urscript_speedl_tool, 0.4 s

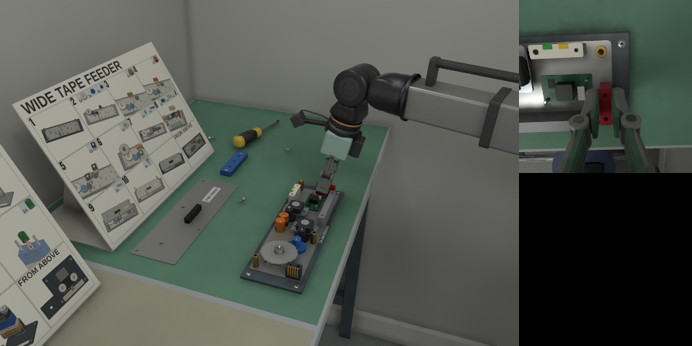R 138 525 867, -19 98 7, 36 0 93, 11. Base. Camera 561, 0 50 87, 100 0 0

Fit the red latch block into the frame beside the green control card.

speedl(in_tool([0.000, 0.000, 0.002, 0.00, 0.00, 0.00]), a=5)
rq_move(185)
set_base([0.000, 0.000, 0.000])
